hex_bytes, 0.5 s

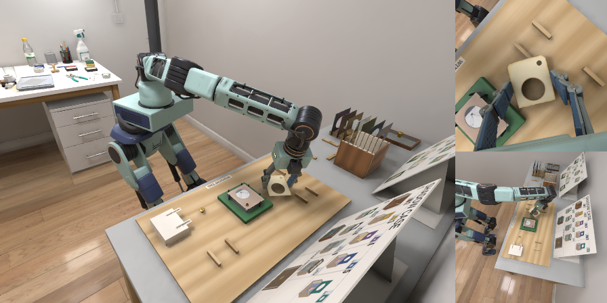R 195 530 652, -5 94 33, 99 0 13, 76. Base. Camera 1379, 3 54 84, 100 -5 0

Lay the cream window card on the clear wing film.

8117486B3651A27B7A777800800800
